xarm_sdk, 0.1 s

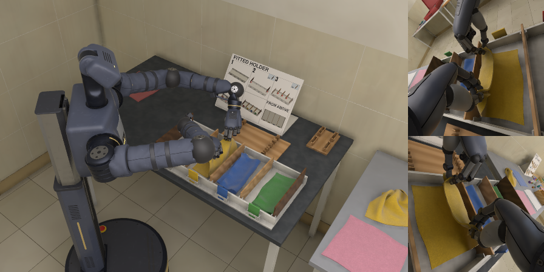R 493 37 101, 5 0 -100, 100 -6 5, 0, tips 15 42 123, 23 56 125, 7 57 124, -10 43 56, -22 41 51. L 587 140 108, -1 -5 -100, 27 96 -5, 0, tips 18 -41 123, 23 -56 125, 6 -52 123, -10 -43 56, -22 -42 51. Base. Camera 233 -1217 1336, 13 74 -66, 99 -15 2
right.set_servo_cartesian([493.1, 36.9, 100.7, 176.9, 0.0, 86.5])
right.set_gripper_position(0)
right.move_thumb(14.5, 41.7, 122.5)
right.move_index(23.4, 56.1, 124.9)
right.move_middle(6.7, 57.0, 124.1)
right.move_ring(-10.4, 43.2, 56.3)
right.move_little(-21.6, 41.5, 51.2)
left.set_servo_cartesian([586.9, 140.0, 108.5, -177.2, 0.1, 164.2])
left.set_gripper_position(0)
left.move_thumb(17.9, -40.7, 123.0)
left.move_index(23.5, -56.0, 124.8)
left.move_middle(6.0, -52.3, 122.8)
left.move_ring(-9.7, -42.6, 56.0)
left.move_little(-21.9, -41.8, 50.8)
base.move(0.0, 0.0, 0.0)

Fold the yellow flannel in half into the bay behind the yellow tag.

right.set_servo_cartesian([493.2, 36.5, 92.7, 178.4, 0.0, 86.2])
right.move_thumb(16.7, 54.8, 117.4)
right.move_index(22.6, 49.5, 122.1)
right.move_middle(6.1, 50.4, 121.0)
right.move_ring(-10.6, 43.5, 56.1)
right.move_little(-21.2, 41.6, 51.9)
left.set_servo_cartesian([586.6, 140.9, 98.5, -178.4, 0.2, 164.2])
left.move_thumb(17.3, -54.1, 117.9)
left.move_index(21.8, -47.5, 121.6)
left.move_middle(5.6, -49.3, 121.2)
left.move_ring(-9.8, -42.8, 55.9)
left.move_little(-21.6, -41.9, 50.7)
